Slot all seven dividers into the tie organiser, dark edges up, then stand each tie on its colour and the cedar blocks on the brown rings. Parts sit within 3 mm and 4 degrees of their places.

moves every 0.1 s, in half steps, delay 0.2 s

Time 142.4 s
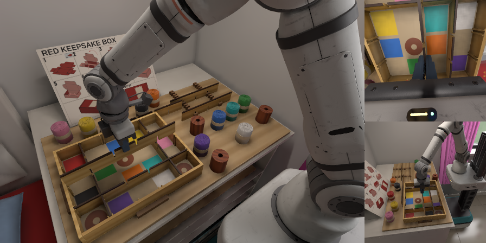C543 R464618343503600502558500419003e531502319

R499510497
R497504496
R497500496
R498502499499500502500
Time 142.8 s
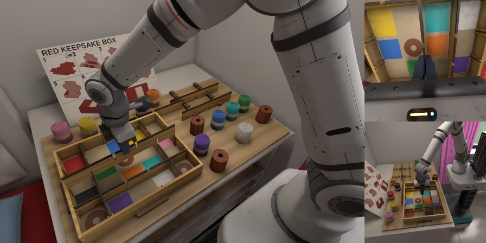C543 R464621343503600502558500419003e530503319

R500508500497500505500
R500508500495500504500
R502508501496500503500
R502512501
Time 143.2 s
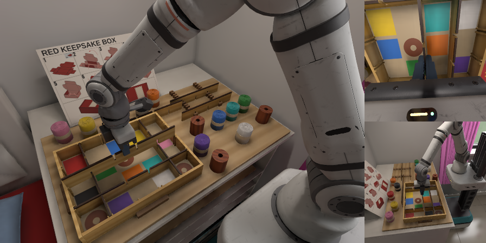C543 R464622343501600501558501418003e530503320

R502520501
R500528500
R500536500
R500536500
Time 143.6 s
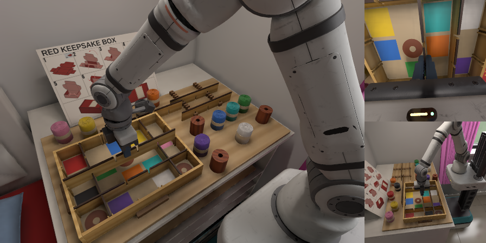C543 R465625343500600500558500418003e529504321

R500528500
R500518500
R500512500
hold
